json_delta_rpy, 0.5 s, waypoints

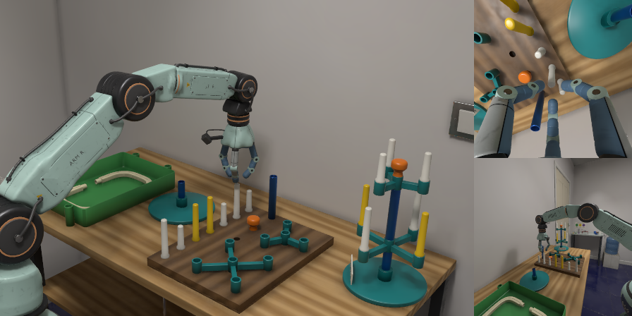R 544 -310 157, 0 0 -100, 99 12 0, 32, tips 0 -24 147, 21 12 146, -21 12 147. Base. Camera -902 -734 821, 89 26 -38, 29 -96 2

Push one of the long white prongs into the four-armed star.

{"arm": {"position": {"x": -2.0, "y": 1.0, "z": -31.1}, "grip": 0.14, "thumb": {"thumb_x": 0.0, "thumb_y": 7.1, "thumb_z": 0.0}, "index": {"index_x": -5.3, "index_y": -3.2, "index_z": 0.1}, "middle": {"middle_x": 5.8, "middle_y": -2.7, "middle_z": 0.0}}, "base": {"forward": -0.2, "left": 0.0, "turn_left": 0.0}}
